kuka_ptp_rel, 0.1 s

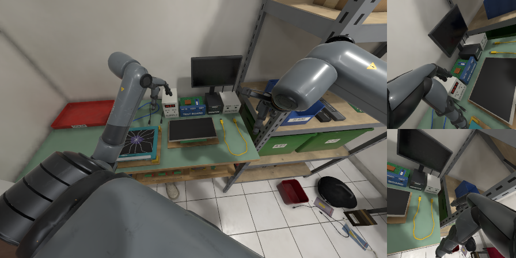R joints 75 54 -53 114 -121 92 -110, 504 -31 269, 0 0 -100, 100 0 0, 96, tips 17 -13 122, 29 106 123, 6 107 125, -13 40 67. L joints 4 35 18 131 39 -101 12, 479 386 220, 0 0 -100, -100 0 0, 96, tips 17 13 122, 29 -106 123, 6 -107 125, -13 -40 67. Torso joints 706. Base. Camera 118 33 605, 56 29 -78, 46 -89 0

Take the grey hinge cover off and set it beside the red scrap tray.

R: PTP_REL {A1 -0.08, A2 0.13, A3 0.05, A4 0.07, A5 0.04, A6 -0.07, A7 -0.04}
L: PTP_REL {A1 0.00, A2 0.01, A3 0.04, A4 0.20, A5 0.03, A6 -0.18, A7 0.09}
SET_base({forward -0.1, left 0.0, turn_left 2.72})
